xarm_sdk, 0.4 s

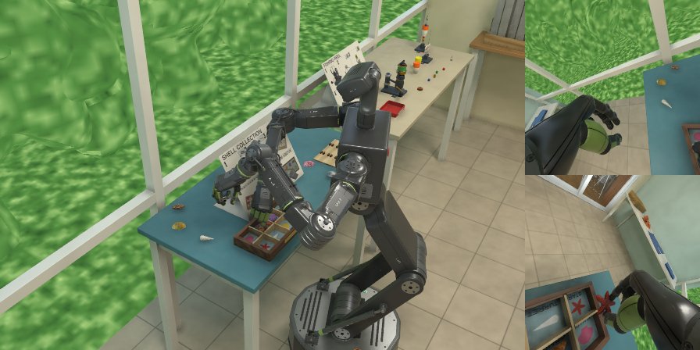R 342 240 137, 19 5 -98, -26 97 0, 11, tips 15 28 124, 15 65 126, 7 44 65, -10 42 58, -22 41 52. L 422 383 329, -1 -1 -100, -99 -17 1, 13, tips 15 -33 125, 24 -61 126, 6 -61 126, -10 -41 66, -22 -39 59. Base. Camera -22 1692 1398, 20 -79 -57, -97 -24 0
right.set_servo_cartesian([342.0, 240.1, 137.1, -179.8, 11.3, -164.8])
right.set_gripper_position(100)
right.move_thumb(14.9, 28.3, 124.2)
right.move_index(15.1, 64.7, 125.9)
right.move_middle(6.8, 44.4, 65.1)
right.move_ring(-10.0, 41.8, 57.7)
right.move_little(-21.8, 41.3, 52.2)
left.set_servo_cartesian([421.8, 383.3, 328.7, 179.6, -0.4, -80.2])
left.set_gripper_position(117)
left.move_thumb(14.6, -33.0, 125.0)
left.move_index(24.1, -61.0, 125.7)
left.move_middle(6.4, -61.3, 125.8)
left.move_ring(-9.6, -40.5, 66.1)
left.move_little(-21.5, -38.7, 59.4)
base.move(0.0, 0.0, 0.0)

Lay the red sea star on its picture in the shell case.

right.set_servo_cartesian([333.0, 243.0, 68.3, -180.1, 11.5, -164.4])
right.set_gripper_position(0)
right.move_thumb(15.9, 33.7, 123.2)
right.move_index(15.7, 59.2, 124.4)
right.move_middle(6.8, 44.4, 66.7)
right.move_ring(-10.0, 41.8, 59.3)
right.move_little(-20.7, 40.3, 53.7)
left.set_servo_cartesian([421.4, 383.2, 328.9, 179.6, -0.4, -80.2])
left.move_thumb(14.7, -32.2, 125.0)
left.move_middle(6.4, -62.0, 126.0)
left.move_ring(-9.6, -40.6, 66.2)
left.move_little(-21.4, -38.9, 59.0)
base.move(0.1, 0.2, 0.0)
